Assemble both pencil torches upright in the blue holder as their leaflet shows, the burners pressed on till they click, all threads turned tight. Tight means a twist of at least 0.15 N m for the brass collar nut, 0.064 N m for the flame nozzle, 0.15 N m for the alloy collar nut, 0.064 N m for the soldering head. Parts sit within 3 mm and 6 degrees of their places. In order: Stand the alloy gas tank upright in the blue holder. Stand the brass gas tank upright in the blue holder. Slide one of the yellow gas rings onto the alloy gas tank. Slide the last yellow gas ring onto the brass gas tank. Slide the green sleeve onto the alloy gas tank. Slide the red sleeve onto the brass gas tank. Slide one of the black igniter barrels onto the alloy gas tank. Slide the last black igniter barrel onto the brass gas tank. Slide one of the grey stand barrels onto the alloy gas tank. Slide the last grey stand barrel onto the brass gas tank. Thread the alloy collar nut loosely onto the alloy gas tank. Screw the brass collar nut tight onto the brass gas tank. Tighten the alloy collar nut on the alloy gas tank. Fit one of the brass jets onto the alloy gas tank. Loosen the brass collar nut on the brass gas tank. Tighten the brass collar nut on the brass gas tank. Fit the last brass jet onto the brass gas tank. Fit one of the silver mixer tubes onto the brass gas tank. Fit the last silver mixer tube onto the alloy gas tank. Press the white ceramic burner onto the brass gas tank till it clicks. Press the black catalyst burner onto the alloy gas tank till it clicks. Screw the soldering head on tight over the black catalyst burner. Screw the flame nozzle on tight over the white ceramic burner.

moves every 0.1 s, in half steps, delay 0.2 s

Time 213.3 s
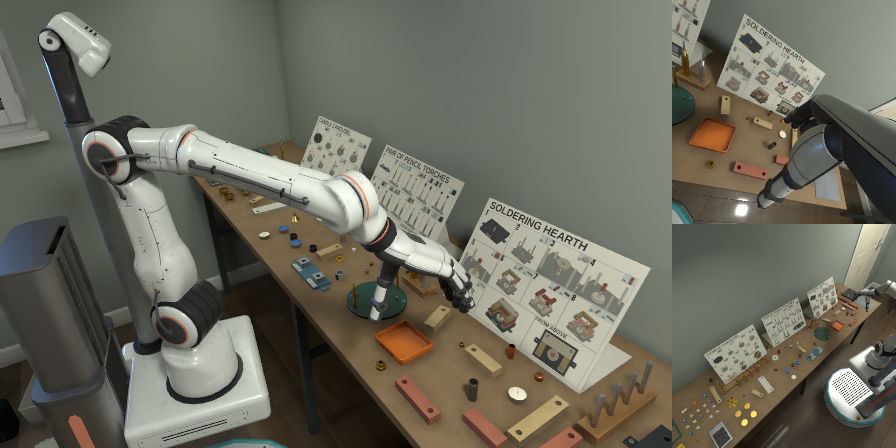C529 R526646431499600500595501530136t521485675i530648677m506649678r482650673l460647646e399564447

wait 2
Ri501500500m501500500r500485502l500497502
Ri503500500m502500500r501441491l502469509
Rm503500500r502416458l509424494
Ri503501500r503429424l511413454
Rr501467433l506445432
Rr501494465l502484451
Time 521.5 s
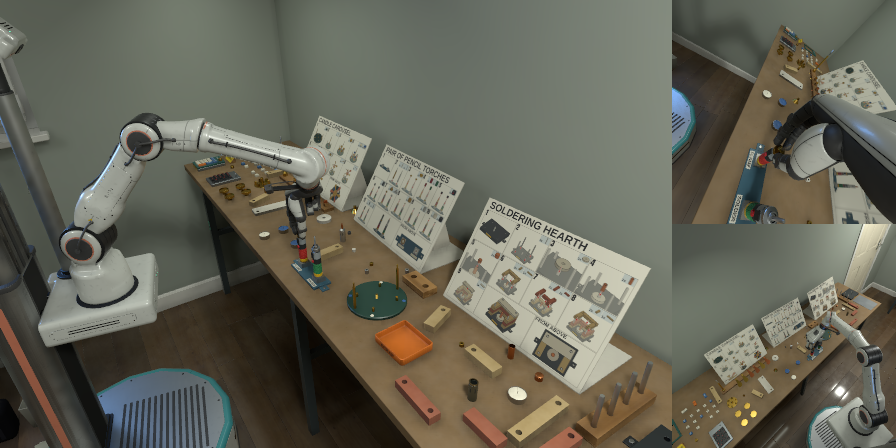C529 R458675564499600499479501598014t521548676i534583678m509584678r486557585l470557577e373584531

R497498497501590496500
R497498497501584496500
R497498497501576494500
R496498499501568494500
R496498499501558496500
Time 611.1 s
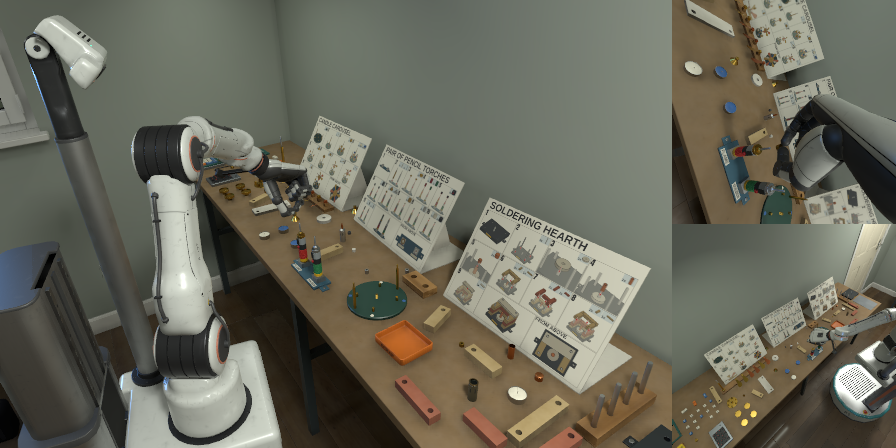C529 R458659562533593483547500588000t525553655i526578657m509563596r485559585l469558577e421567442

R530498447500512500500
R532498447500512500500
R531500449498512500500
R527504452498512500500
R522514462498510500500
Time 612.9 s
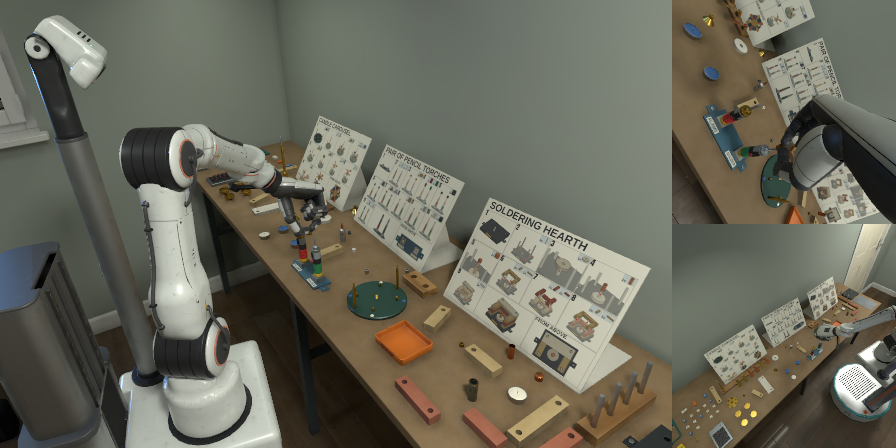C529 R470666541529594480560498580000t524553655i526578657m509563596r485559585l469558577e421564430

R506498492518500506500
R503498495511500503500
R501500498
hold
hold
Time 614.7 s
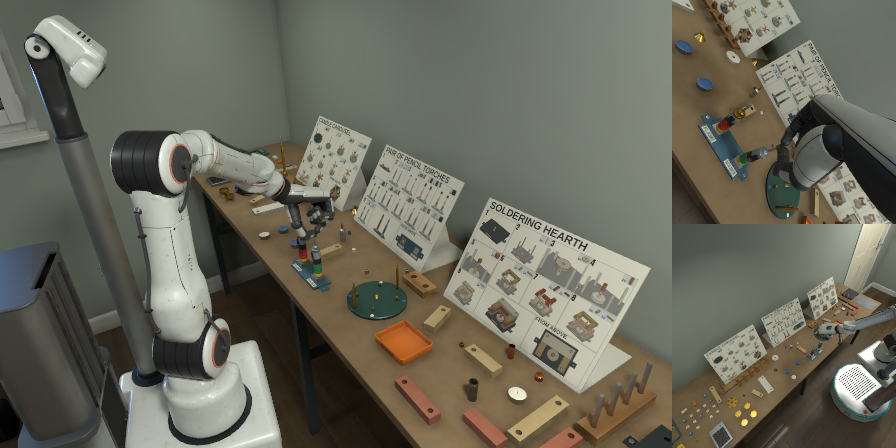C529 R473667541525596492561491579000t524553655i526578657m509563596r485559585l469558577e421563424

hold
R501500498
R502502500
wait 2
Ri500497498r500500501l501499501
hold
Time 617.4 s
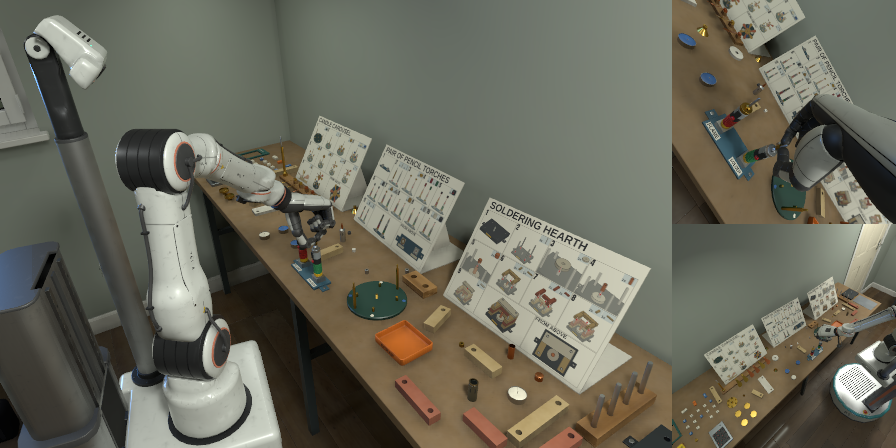C529 R473675541525596492561491579000t524553655i526578657m509563596r486559586l469557578e422564428

Rt500501500i500498499
R501498498i500499500
Rt500499500i500501500
R501496498t500498500i500502500
R500480498t500497500i500503500
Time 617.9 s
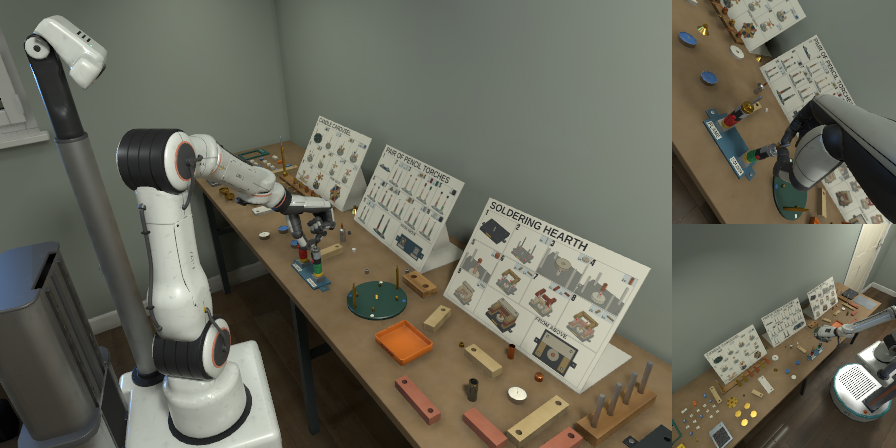C529 R473675541525596492561491579000t524552655i526578657m509563596r486559586l469557578e422564428

R500464498t500496500i499505500m500500501r500500501l500500501
R500458498t500492500i499509500m500500503r500500503l500500502
R500466498t500489500i498513500l501498504
R502478500m499500503r500500503l501498504
R501492498t500496500m499500503r500500503l501499503
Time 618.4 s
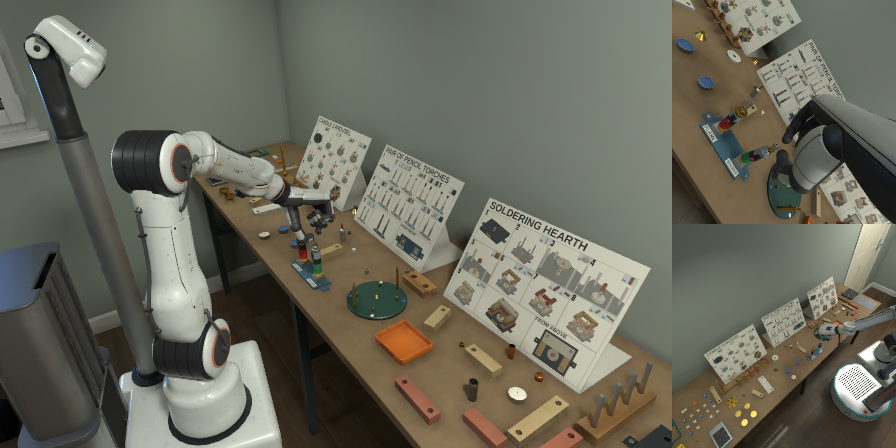C529 R473667541525596492561491579011t524544655i525588656m509563599r486559588l469556580e421563424

Rt500499500m500499506r500500503l500500502
Rm500500503
Rm500500503r500499502
Rt500496506i500504506m499500507l501500501
Rt500482517i499521518m498505530
Rt501463522i501539521m497535561
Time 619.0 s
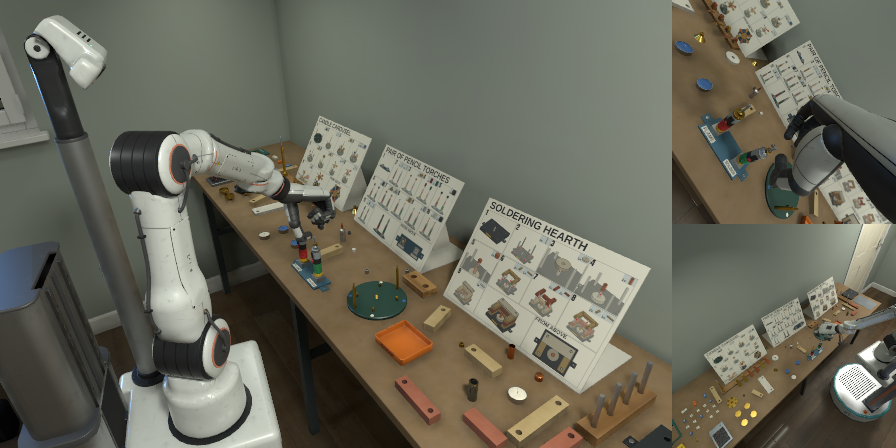C529 R473667541525596492561491579018t524539655i524594657m509562604r486558592l469555584e421563424

Rt501456514i508542513m499567562
Rt498465504i506528503m502579541r500500501
Rt497482498i508513498m502546514
Rt497492498i504506498m502526501
Ri503503499
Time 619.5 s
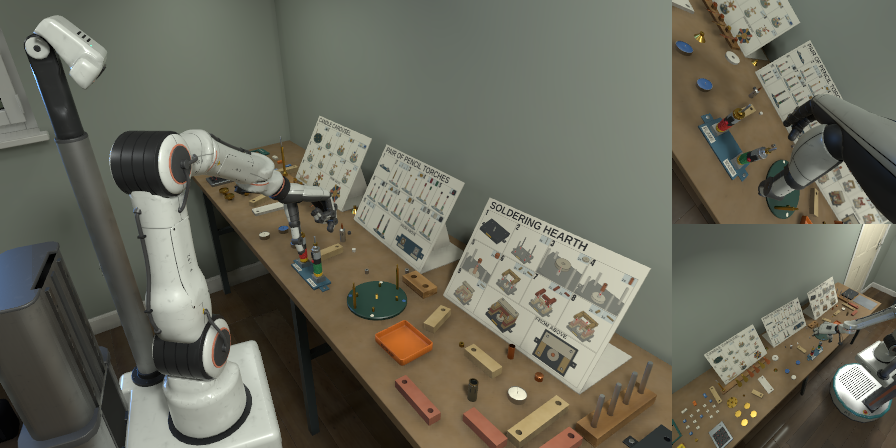C529 R473667541525596492561491579120t524492677i530643678m507623677r486557593l470555585e421563424

R500498498t499504501i501502499m500500499
R500488498t500510501i501496499m500489499
R500474500500502500500t500516501i501491499m500488500
R500470500500504500500t500513500m500488500
R500474500500506502500t500511500i500492499m500488500
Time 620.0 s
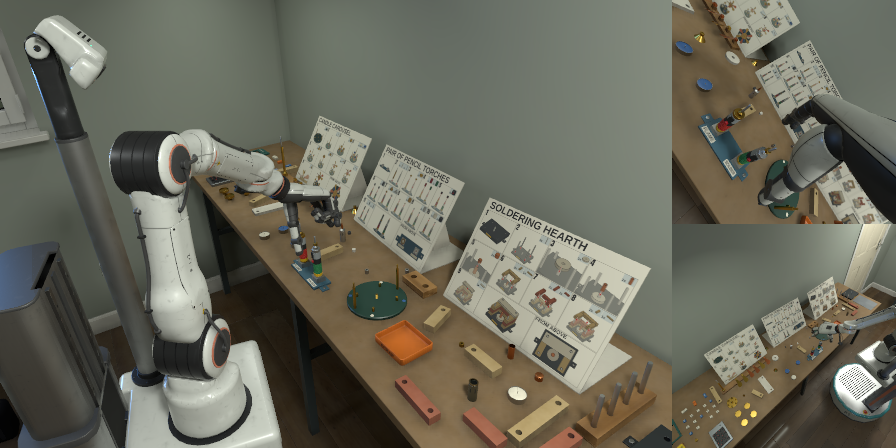C529 R473666541525596492561491579131t521490676i533642679m509642678r486557594l470555585e421563424

R499480502500510502500t500512500i500489500m500488500
R495482505500514502500t500514500i500486500m500488500
R494488508500522502500t500512500i500487500m500488500
R495492512501528504500t500510500i500487500m500488500
R493494514501532506500t500510500i500487500m500488500
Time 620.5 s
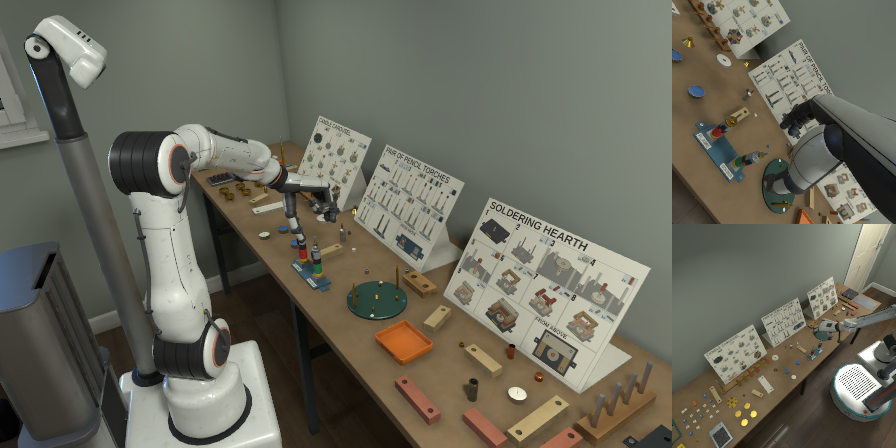C529 R472660542523597490567491574091t521511677i534625678m509623678r486557594l470555585e421563424

R491496515501534504500t500509500i500488500m500488500
R491494515503538503500t500509500i500488500m500488500
R492496516503540505500t500509500i500489500m500488500
R492496516503542503500t500509500i500489500m500494500
R491496515503542503500t500510500i500496500m500495500
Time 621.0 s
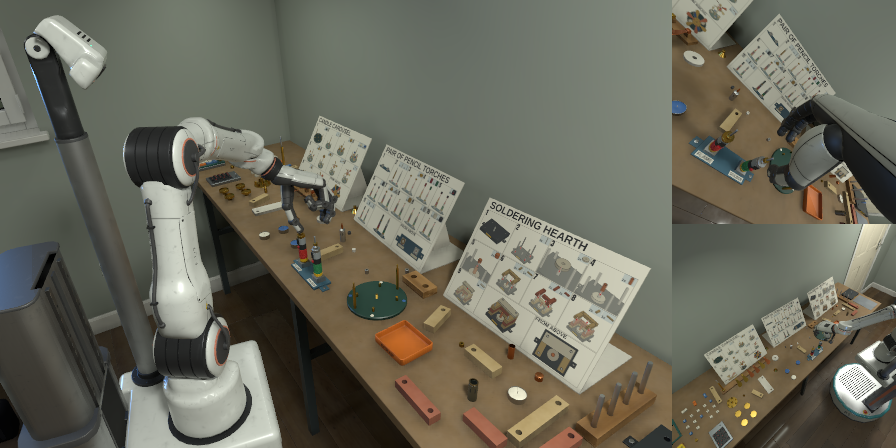C529 R469658546514598487589493545053t521528677i534603678m508602678r486557594l470555585e422565438

R489494515505542503500t500503500i500496500m500497500
R491494515505540503500t500504500
R491496515503540503500t500501500r500500499l500500499
R491496515503540503500t500505499i499498500m500498499r500500496l500501497
R489496515505542503500t500501500i499500500m501500500r500499500l500501500
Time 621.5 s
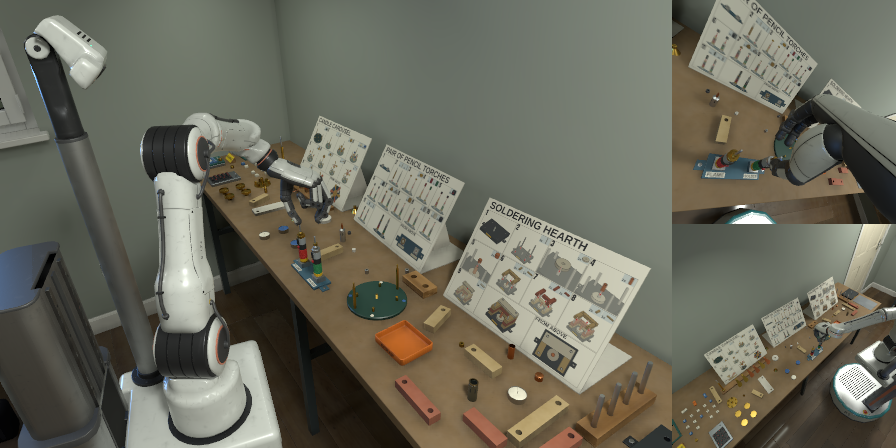C529 R466657551506599487600495507036t521537677i534594678m508594678r486557594l470555585e422570452

R489496515504540501500t500504499i500498499m500498499r500500499l501500499
R489496515504540501500t500499500i501501500m500500501r500500502l501500502
R489496515504542501500
R491496513504540501500t500499501i500501501l500500501
R491496513506540501500
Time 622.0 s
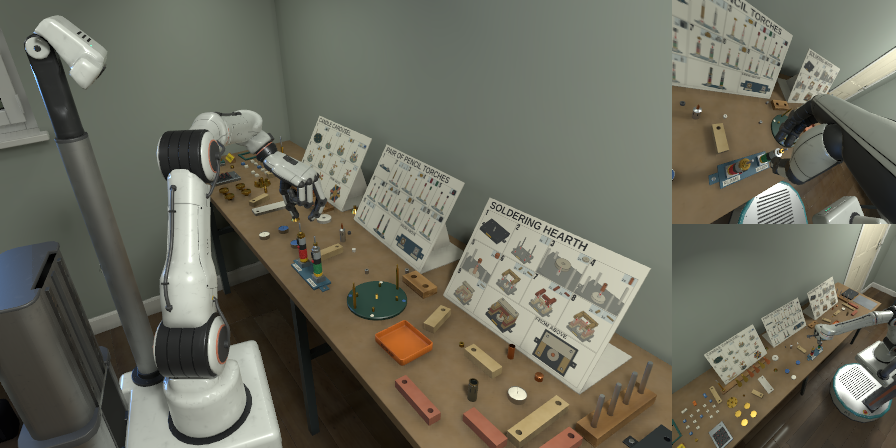C529 R463656556500600491594497467032t522540676i534593677m509593678r486557593l470556584e423577466

R491496513506540501500
R491496513504538499500
R490496511504534499500
R492498508504528499500
R494502508502524500500
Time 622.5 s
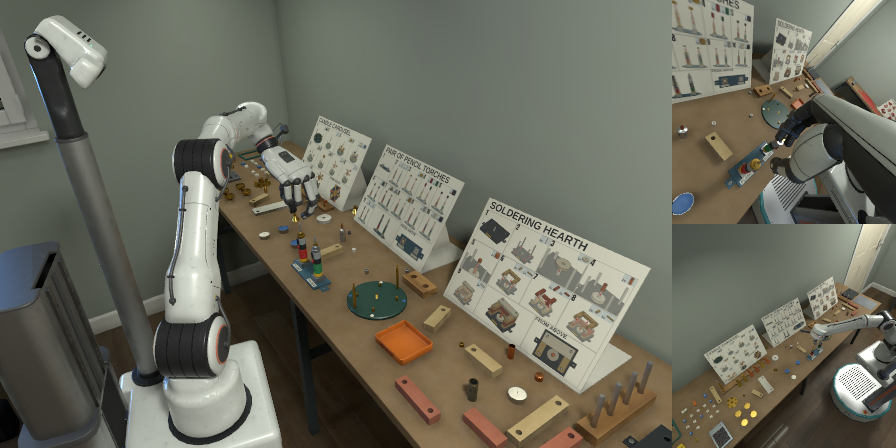C529 R460655560499600497577499436033t521540677i534593678m509593678r486557594l470556585e424584475

R496506507502520500500
R497514503502516500500
R498518500502512500500
R498526500500506502500
R500534498500502502500
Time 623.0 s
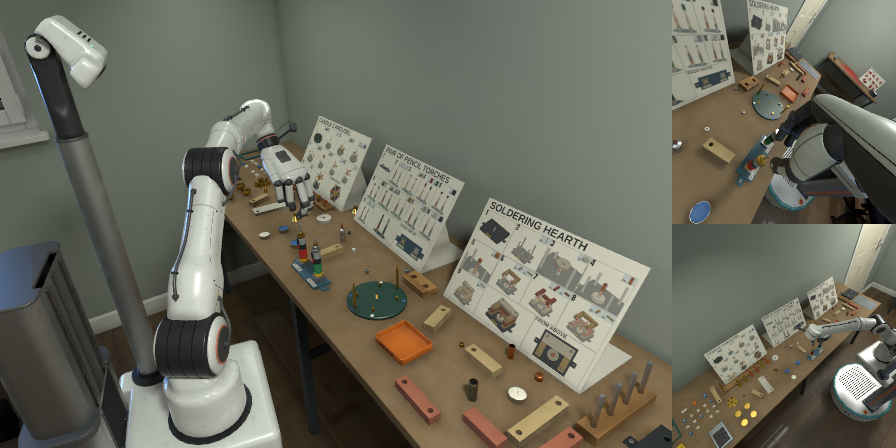C529 R458657563500600500560500420033t522540677i534593678m509593678r486557594l470556585e425591483

R500538498
R500536498
R500536498
R500538498
R500532498
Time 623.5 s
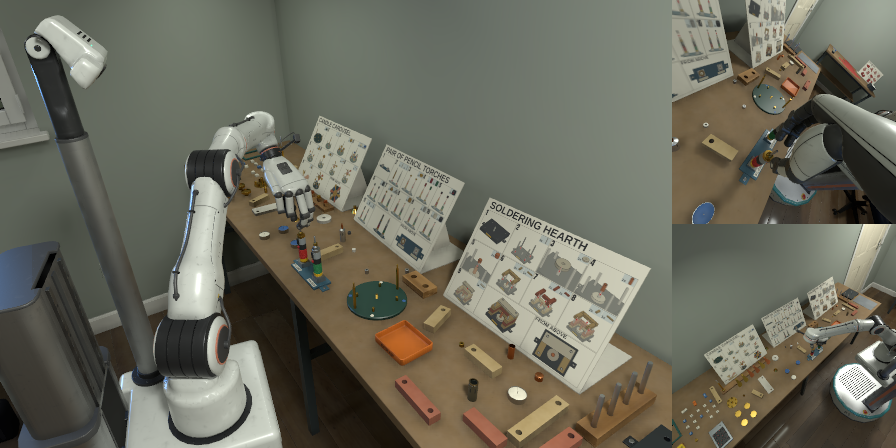C529 R458667563500600500558500419033t522540677i534593678m509593678r486557594l470556585e426593484

R499528496
R499524496
R500522498
R500512498
hold
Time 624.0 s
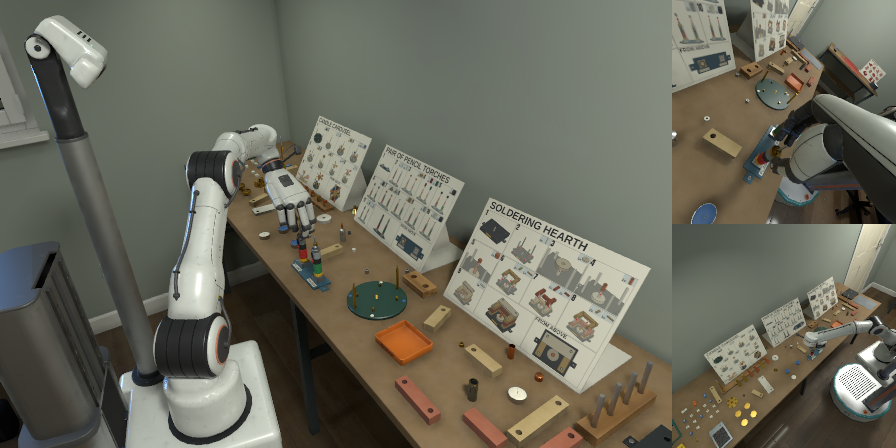C529 R458675563500600500558500419033t522540677i534593678m509593678r486557594l470556585e426593485

hold
hold
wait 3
Rt500506500i500494500m500494500
hold
Rt500506500i500494500m500494500
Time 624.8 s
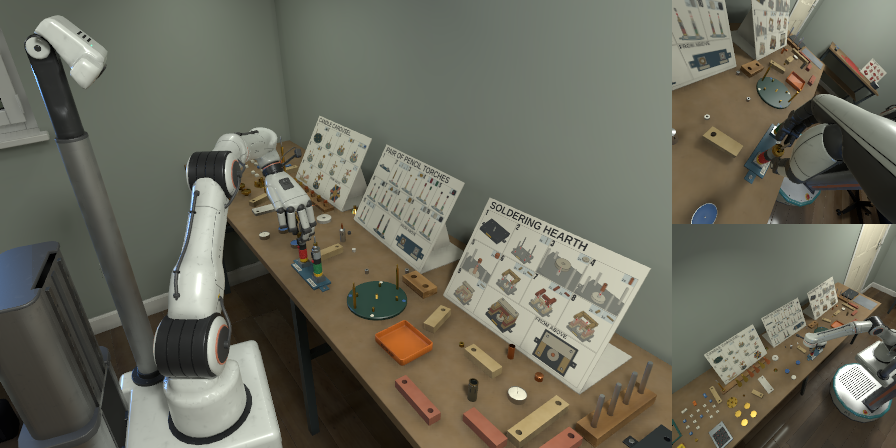C529 R458677563500600500558500419031t522541677i534592678m509592678r486557594l470556585e426594485

Rt500506500i500494500m500494500
Rt500502500i500494500m500494500
Rt500500499i500499499m500494499
Rm500494499
R501500498m500494500
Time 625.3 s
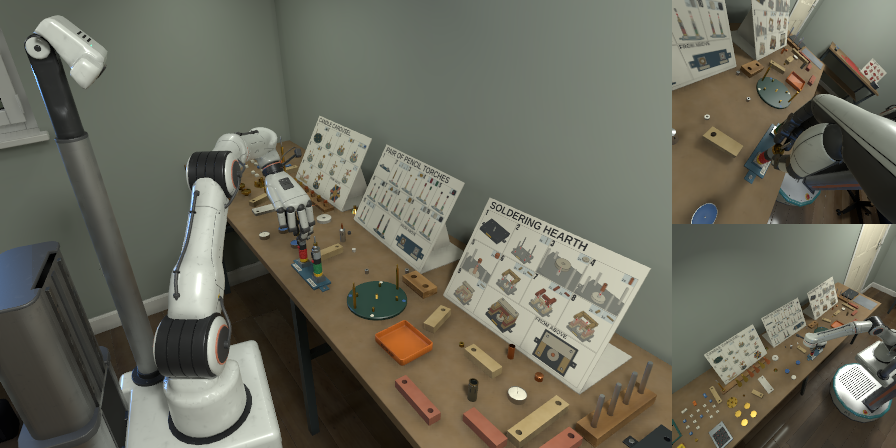C529 R458677563500600500558500419018t521545677i534585679m509582678r486557594l470556585e426594485

Rt500506499i499497500m500499500
Rt501515496i499493498m500497497r500500497l501500497
Rt501520494i498490497m500495496r500500496l501501496
Rt502518495r500500496
R500498498500494500500i498489497r500500496l501501496
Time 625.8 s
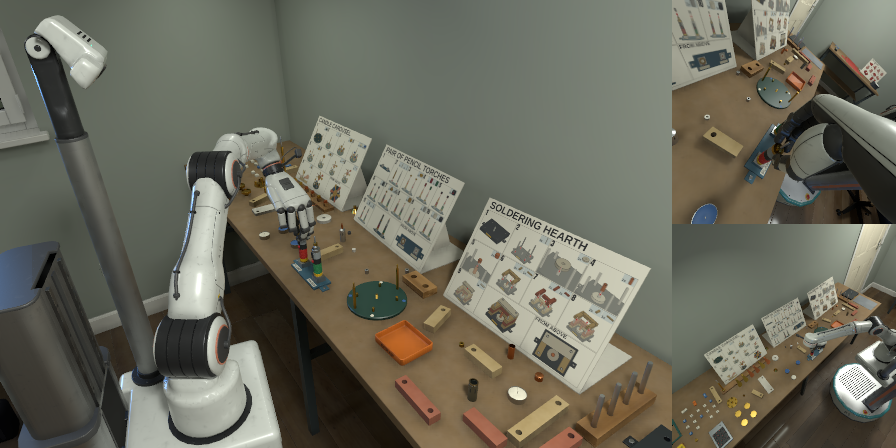C529 R458677563500600500558500419013t521548676i534586678m509579677r486557591l470556582e426594485

R500498498500480500500r500500496
R500498498500462500500r500501496l501501497
R501498498502442500500i498487496r500501496l500501497
R500498498502430500500t502519494i498486495m499495497r500501496l500501497
R499498496501428498500t502520494i497485495m499495498r499501496l500501497
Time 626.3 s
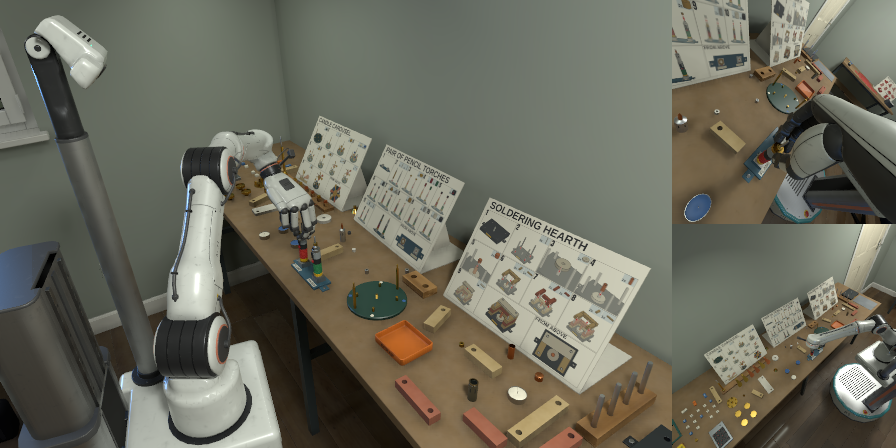C529 R458677563499600500578500438012t522548676i534587679m509577676r486558585l470558577e423587479

R500498498501440498500t502522492i497483494r499501497l500501497
R500498498502456500500r499501497l500501497
R500498498502474500500r500502498
Rt504521493
Rt504519494m500499499r500502499
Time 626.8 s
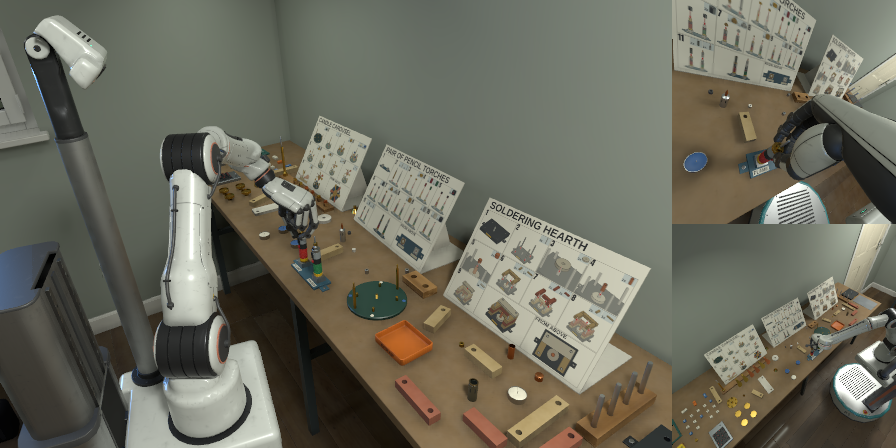C529 R458677563500600500598500481009t520550675i535586678m508575675r486559580l469559573e422578467

R500498498500500500500t504513496i497486495m501501500
Rt504516495i496485495m501500500
Rt504515495
R501498498t504514496i497486495m500500501
Rm500501501
hold
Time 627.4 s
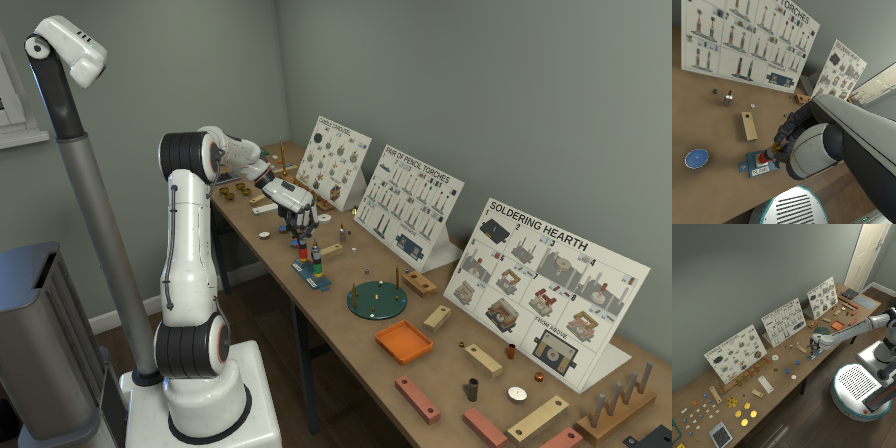C529 R458677563500600500599500484010t521549676i534587678m509575676r486561579l469559572e421577465

hold
R500498498500514500500t502508498i498492498
R500498498500532500500t500501500i500499500m500499500
R500498498500552500500t500499500i500501500m500501500
R500500498500568500500t501499500i500502500m500502500
R500500498500570502500t501498500i500502500m500503500
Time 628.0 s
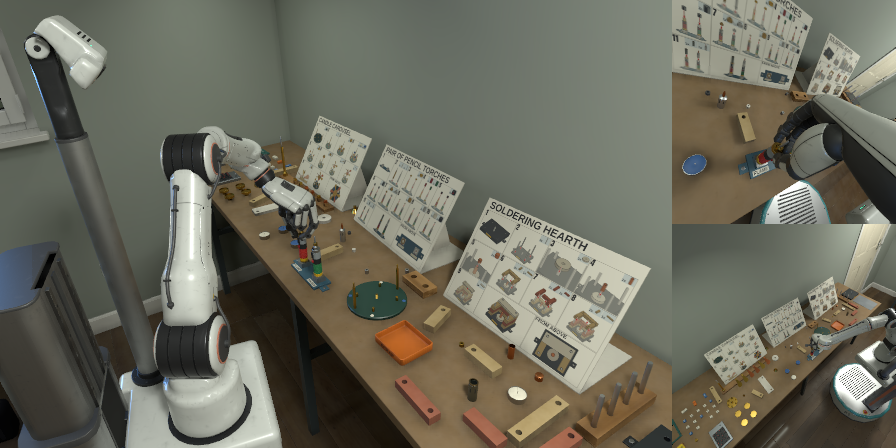C529 R458677563500600500594500467013t520548676i535587679m509576676r486561579l469559572e422581471

R500500498499568502500t501498500i500503500m500503500
R501500498499552502500t501494500i500504500m500511501r500498503l500499502
R500502498499534502500t501494500i499502499m500511501r500497509l501497508
R499500496498516500500t501495500m500510501r500499507l500499506
R501500498500504500500t501500500r500499504l500499503
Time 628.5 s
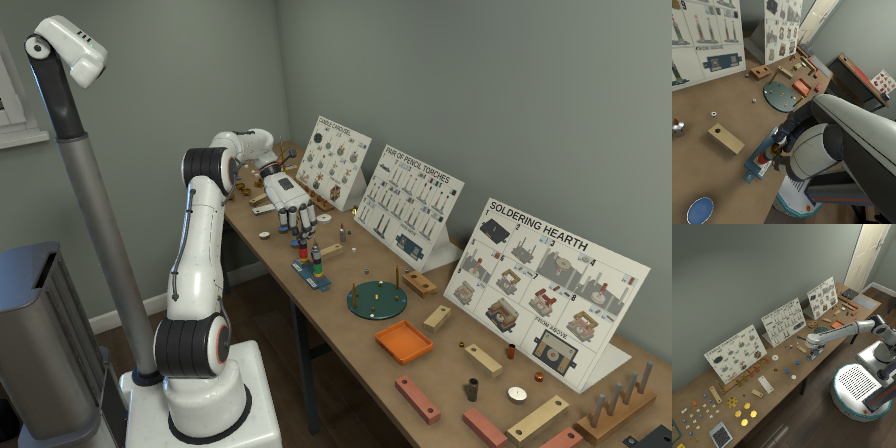C529 R458677563500600500564500423021t520544676i535591679m509581676r486560580l469559572e425592483

Rr500500503l501498504
Rt500502500r499501504l501498505
Rt500503500i500498500m500498500r500499506l501499506
Rt500504500i500496500m500496500
Rt500504500
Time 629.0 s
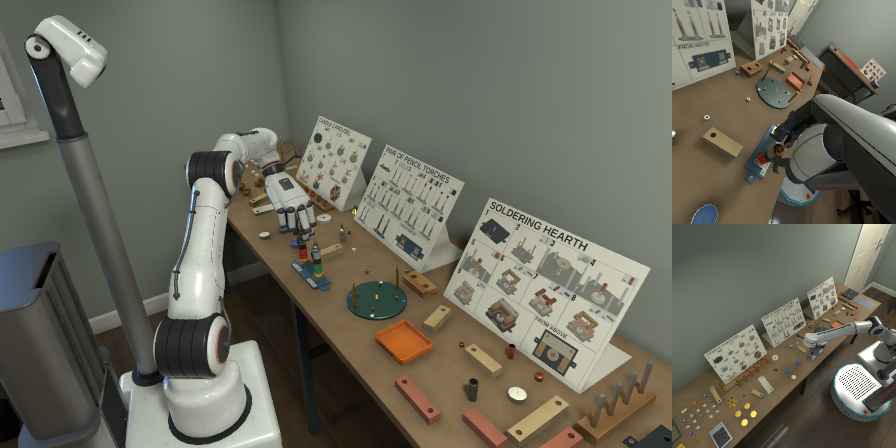C529 R458677563500600500558500419029t521541676i534591678m509591677r486558589l470555582e426594485

Rt500504500i500496500m500496500r500500501
Rt500504500i500496500m500496500
Rt500504500i500496500m500496500
Rt500499500i500501500m500496500
Rm500496500
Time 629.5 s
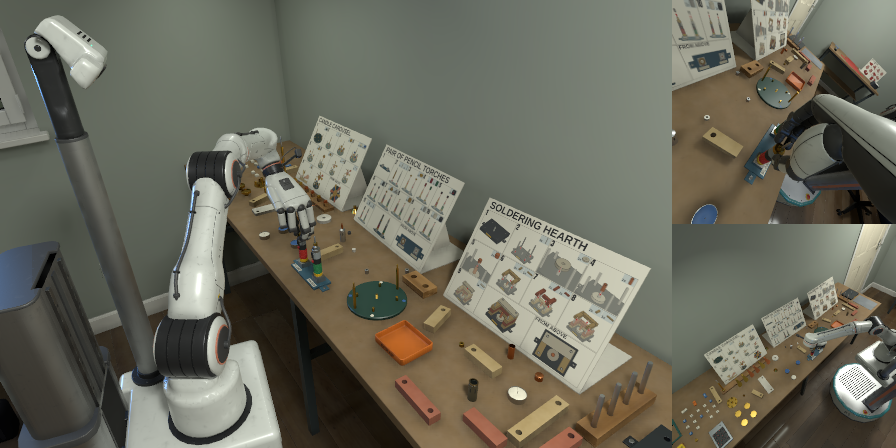C529 R458677563500600500558500419019t521546677i534587678m509585677r486557594l470555585e426594485

Rt501510498i499495499m500498499r500500499l500500498
Rt501519495i498491498m500496497r500500496l501500496
R500498498500498500500t501514496i499493498m500498498
R500498498500486500500t501513496i499492497m500496498r500500496l501501496
R501498496500470500500t501514496i498490497m500494498r500500496l501501496
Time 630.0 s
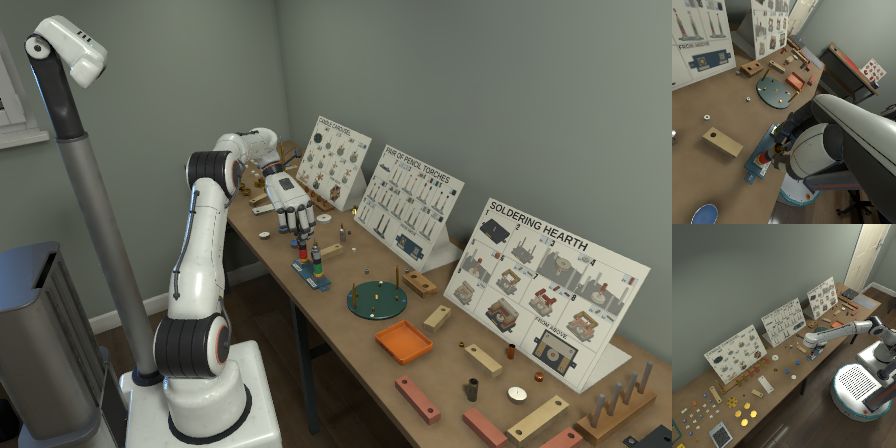C529 R458677563500600500558500419015t522549676i534586678m509583677r486557591l470555582e426594485

R501498496500448500500t501516495m500494497r500500496
R501498496502432500500t501517495i498489497m500494497r500501496l501501497
R499496496502430500500t502520494i498488496m499493497r500501496l500501497
R499496496501434498500t502522493i498487496m499492497r499501496l500501497
R500498498501448498500t502523492i497486495r499501496l500501497
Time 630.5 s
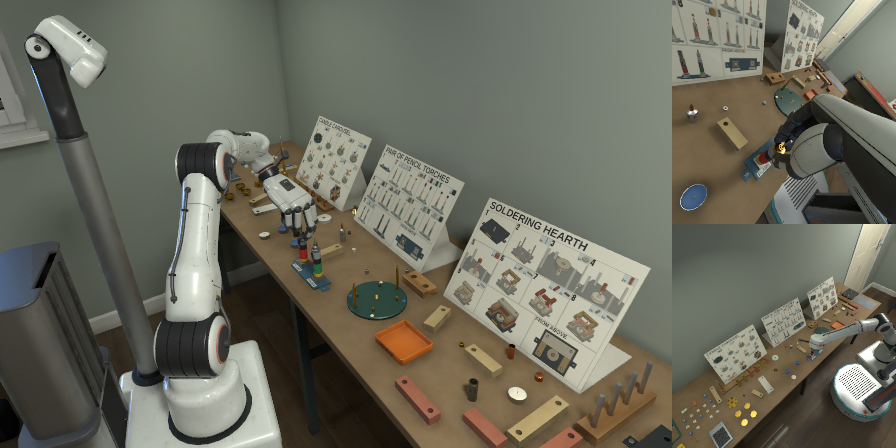C529 R458677562499600500587501451014t522549676i534586678m509582677r486557585l470557577e422582473

R500498498502466500500l500501497
R500498498500484500500r500502498l500501498
hold
Rr500502499l500501499
hold
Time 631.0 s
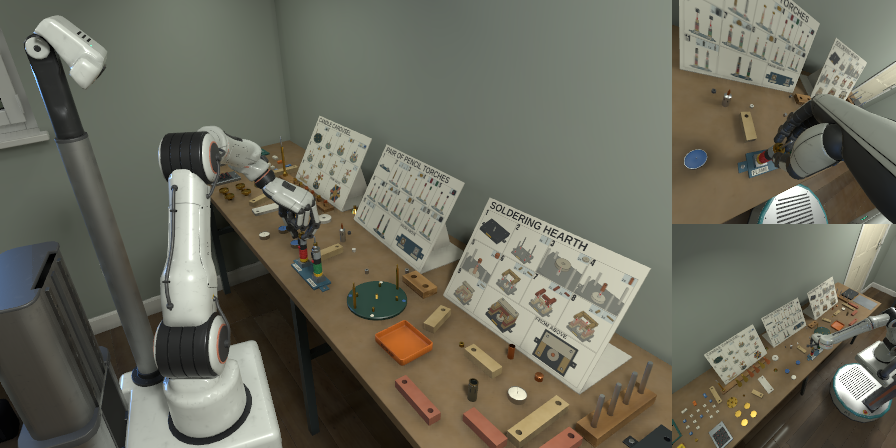C529 R458677562500600499599500484013t521550676i534586678m508581677r486559581l469559573e422577465

R500498498502502500500t502517495i498489497m500494498
R500498498500514500500t500506498i499496499m500498499
R500498498500530500500t500499500i500501500m500501500r500499500l500499501
R500498498500552500500t500499500i500501500m500501500
R500498498500568502500t501499500i500502500m500502500
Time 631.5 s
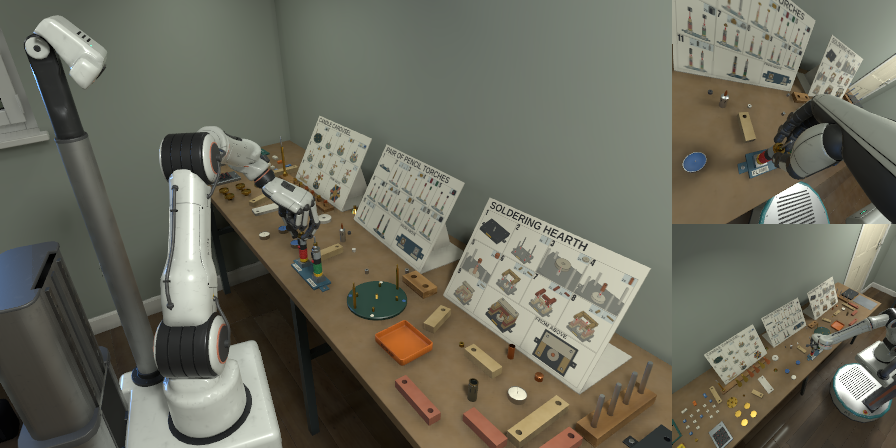C529 R458677562500600500597500476014t521549676i534587679m508582677r486560580l469560572e421577466

R500500498499570502500t501499500i500502500m500502500
R500502498498566500500t501495500i500504500m500506500r500499502l501499502
R500502498498552500500t501495500i499504499m500506500l501498505
R500500498499532502500i499502500m501505501r500498508
R501500498500516502500t500499500i500499500m501503501r500499506l502497505
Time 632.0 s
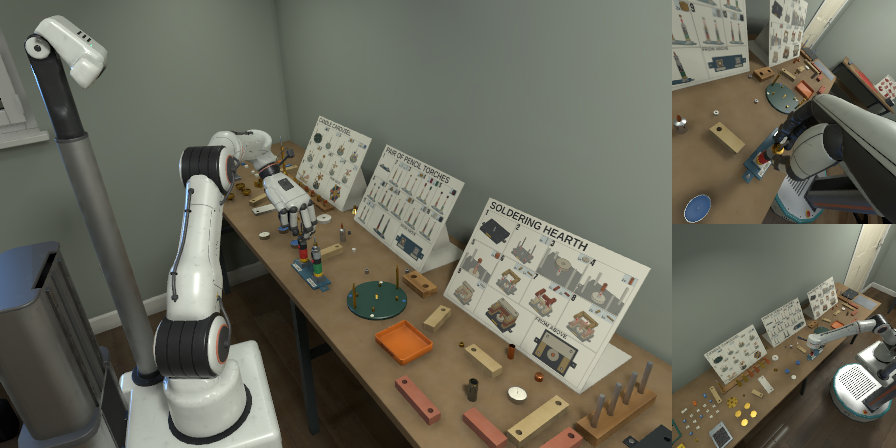C529 R458677562501600500564500423026t522543676i534592678m508588677r486558582l469557575e425592483

Rl501499506
Rr500500503l501499505
R500498498r500500503l500501504
Rt500503500i500496500m500497500r500500505l500500503
Rt500505500i500494500m500495500
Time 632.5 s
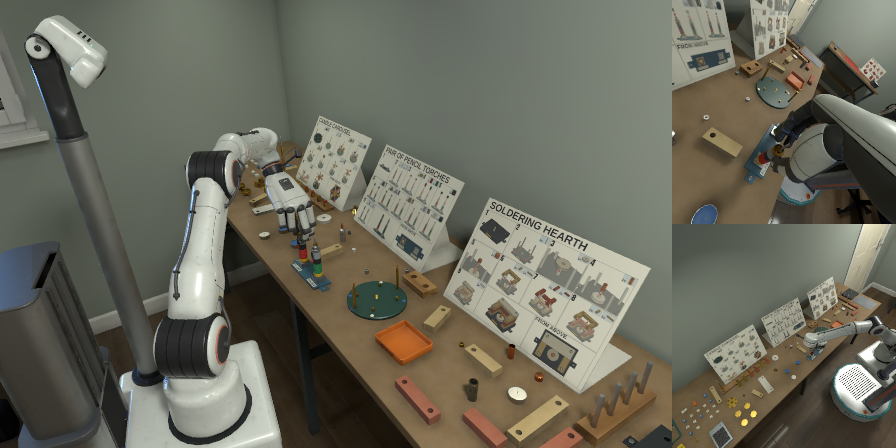C529 R458677563500600500558500418028t522542677i534591678m509591678r486557590l470555583e426593485

Ri500494500m500495500
Rt500504500i500493500m500495500
Rt500499500i499498499m500495500
Ri499499499m500494500
Rm500494500
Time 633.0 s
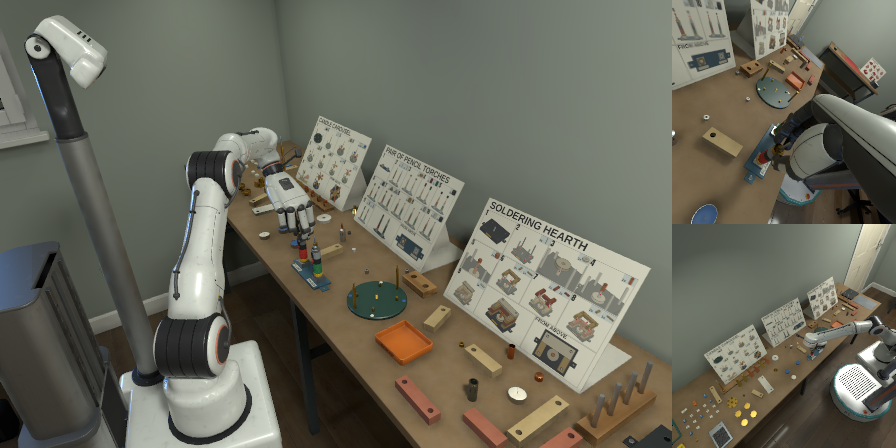C529 R458677563500600500558500419018t521544677i534585679m509583678r486557593l470555585e426593485

Rm500494500
Rt500505499i500498500m500498499
Rt501514496i499494498m499496497r499500497l501501497
Rt501522494i499491497m499493496r500500496l501501496
Rt502523493i498489496m499491495r500500496
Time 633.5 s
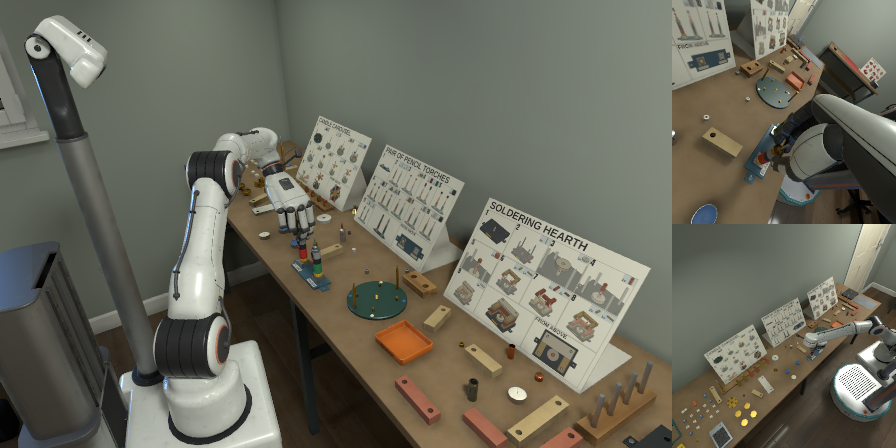C529 R458677563500600500558500419016t522545677i534585678m509578678r486557593l470555584e426593485

R500498498500498500500t502517495i498490497m500493497r500500496l501501496
R500498498500484500500m500496498r500500496
R501498498500468500500i498488496r500501496l501501497
R501498496500450500500t501516495i498487495r500501496l500501497
R501498496500434500500t502518494i497485495m500496498r499501496l500501497
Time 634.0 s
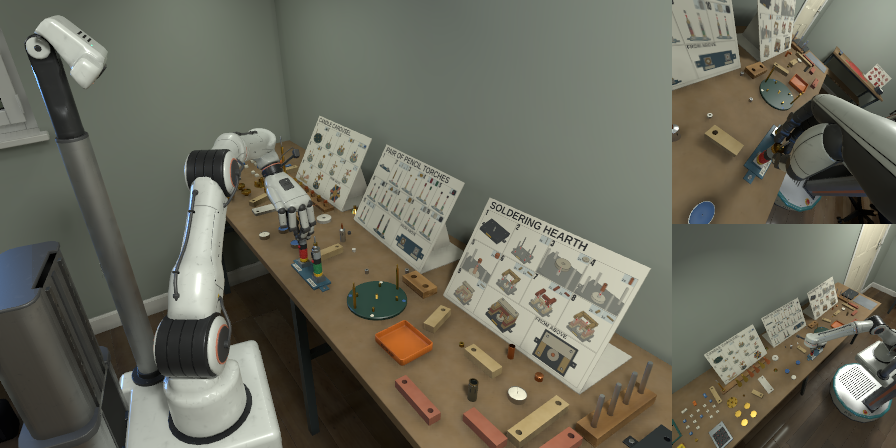C529 R458677563500600500565500424011t522548676i534586679m508575676r486557587l470557579e425592484

R499498496502428500500t502521494i497485495m500495498r499501496l500501497
R500496498502432500500t503522493i496484495m500494497r499501497l500501497
R500496498501448498500r500501497l500501497
R500498498501466498500r500502498
R500498498502484500500
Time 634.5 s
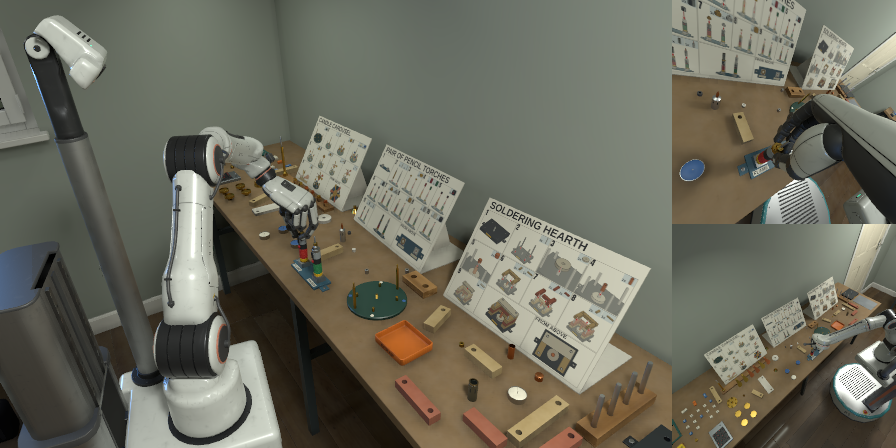C529 R459677562499600499596500473011t521549676i534586678m509575676r486559581l469559574e422580470

hold
Rt502518494i497484494m500497499r499502499
Rt502514496i498486495m500499500
R500496498t502511497i498490497r500501499
R500492498t501504499i499497499m500499499r500499500
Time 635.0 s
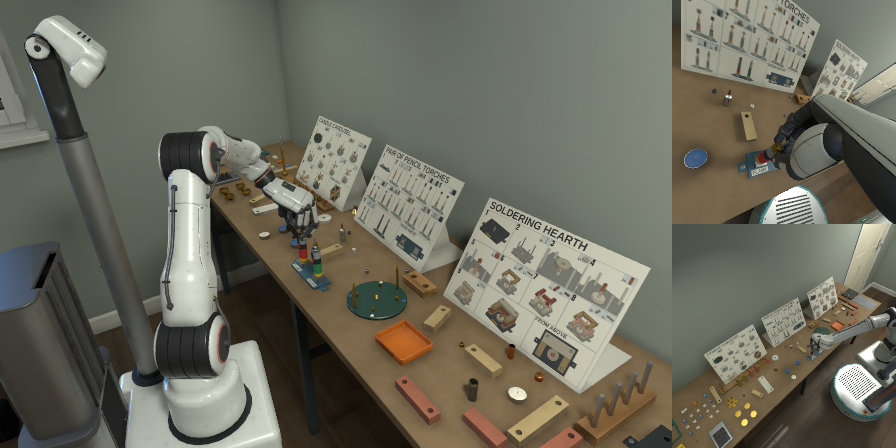C529 R458677562500600500599500484011t521548676i534586678m509575676r485561579l469559572e422577465

R500488498t500500499i500501500m500500499
Rt500499500i500501500m500501500
R501494498t500499500i500502500m500502500
Rt500498500i499502500m500503500
Rt500496500i500504500m500507500r500499502l500499502
